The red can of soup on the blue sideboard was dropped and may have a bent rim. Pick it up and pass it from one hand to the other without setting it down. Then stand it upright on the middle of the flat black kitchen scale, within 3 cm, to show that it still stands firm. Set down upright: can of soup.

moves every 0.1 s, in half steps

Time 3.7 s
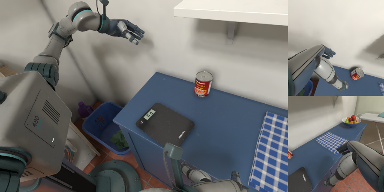C546 R525600278506578562597510478093t515490622i521603619m504605623r487605619l472601598e431576198 L486572402575561475482483403093t515510622i521397619m504395623r487394619l472398598e382571439

hold
R501502509503502499500 L501502498502502501500
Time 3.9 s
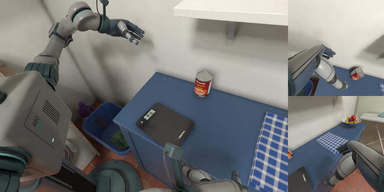C546 R525600278507578563597510477093t515490622i521603619m504605623r487605619l472601598e431576198 L486572402575561475482483403093t515510622i521397619m504395623r487394619l472398598e382571439

R503506525505502498500 L504504495504508502500
R505512545509504495500 L508508490506514500500
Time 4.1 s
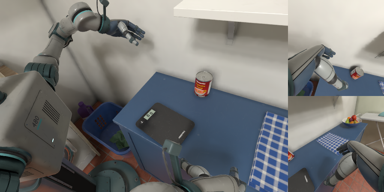C546 R525601282508576564597509477093t515490622i521603619m504605623r487605619l472601598e432576198 L486573401574562474478485404093t515510622i521397619m504395623r487394619l472398598e382572439

R506518563512508492500 L510510487508520501500
R509522579515510491500 L513512484513526501500
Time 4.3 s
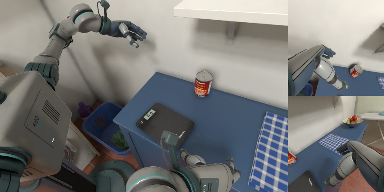C546 R526603289513572568596507474093t515490622i521603619m504605623r487605619l472602598e434575200 L487574399571564470471488405093t515510622i521397619m504395623r487394619l472398598e382573440

R510526593517510490500 L514514482514530502500
R513530600517510490500 L515516478514534502500
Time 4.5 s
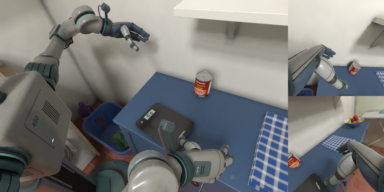C546 R527606300518567572596506471093t515490622i521603619m504605623r487605619l472602598e440574203 L489576396567566466460493409093t515510622i521397619m504395623r487394619l472398598e381574440

R515530601517510490500 L517514479514534502500
R517530602517510490500e571508553 L517514479514534502500
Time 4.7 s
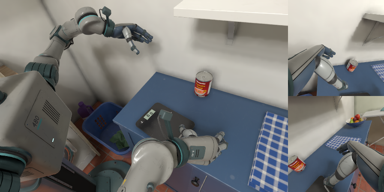C546 R529609311522562575595504468093t515490622i521603619m504605623r487605619l472602598e447573208 L490578394562569461448498414093t515510622i521397619m504395623r487394619l472398598e381575440

R517530600517510490500e572516562 L518516477514534502500
R519530601515510489500e571522570 L518516477514532502500
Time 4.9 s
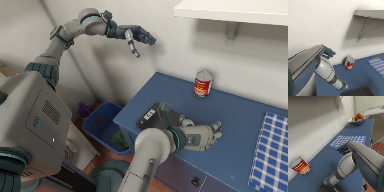C546 R531612322527556578594503465093t515490622i521603619m504605623r487605619l472602598e455575214 L492580391556572458438502422093t515510622i521397619m504395623r487394619l472398598e381575440

R522532600515510491500e569526580 L518514477514532502500
R524532599514510493500e563532584 L516514476514534502500
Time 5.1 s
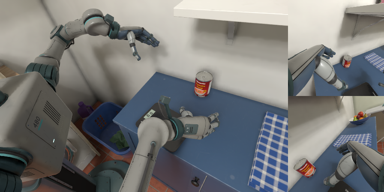C546 R533615333531551580593502463093t515490622i521603619m504605623r487605619l472602598e462578223 L494581389550574456429506430093t515510622i521397619m504395623r487394619l472398598e382574440

R524532599512510492500e556536590 L515514478514534502500e511494500
R524532599513508490500 L515514480514530502500
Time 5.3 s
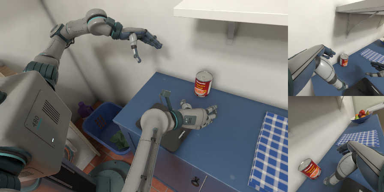C546 R536618344535547581592501460093t515490622i521603619m504605623r487605619l472602598e469581233 L495583386543577454421509440093t515510622i521397619m504395623r487394619l472398598e383573440

R528534596512508492500 L514514482510526502500
R527530587509508493500 L511508485508520501500
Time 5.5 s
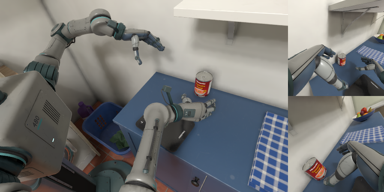C546 R539622355538542583591501458093t515490622i521603619m504605623r487605619l472602598e473585243 L497584384538580453415510448093t515510622i521397619m504395623r487394619l472398598e385572440

R523526576509506495500 L506506490506514500500
R518520557506506496500 L502502494503508499500
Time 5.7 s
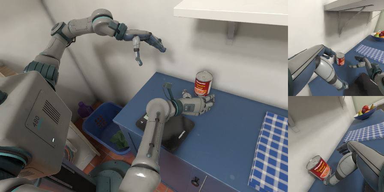C546 R541624363539539583590500457093t515490622i521603619m504605623r487605619l472602598e475588252 L497585383536581453413511452093t515510622i521397619m504395623r487394619l472398598e385571439

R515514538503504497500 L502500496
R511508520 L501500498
